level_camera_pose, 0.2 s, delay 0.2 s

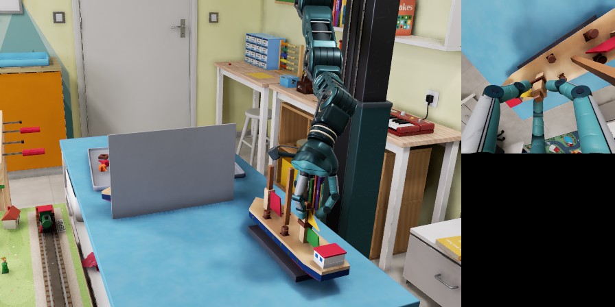R 189 483 994, -6 99 -8, 63 10 77, 30, tips 0 -23 152, 21 12 152, -20 12 153. Base. Camera 624, 1 34 94, 100 -3 0
R547621498494599492563510577030t500500500i500500500m500500500 B500500500

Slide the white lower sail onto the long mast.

R547619498494599492563510577032t500499500m499500500
